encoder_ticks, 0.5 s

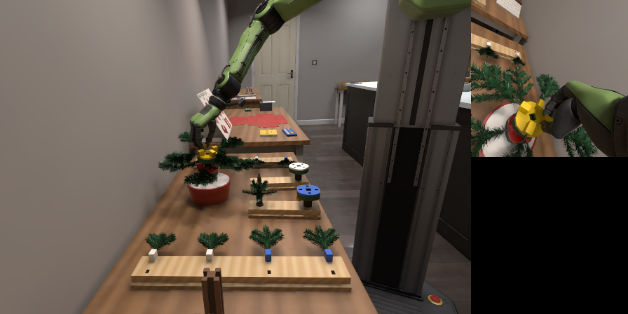R joints -47 68 75 -10 79, 242 -645 921, -6 -19 -98, 91 -42 3, 9, tips 16 33 124, 24 57 125, 7 57 125, -10 44 56. Torso joints 899. Base. Camera 975 -154 1170, -85 -42 -32, -43 90 -5
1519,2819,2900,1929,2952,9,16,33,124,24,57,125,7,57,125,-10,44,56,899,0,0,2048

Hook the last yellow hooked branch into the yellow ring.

1539,2797,2889,1930,2924,0,16,43,121,24,52,124,6,52,123,-10,44,56,898,0,0,2048
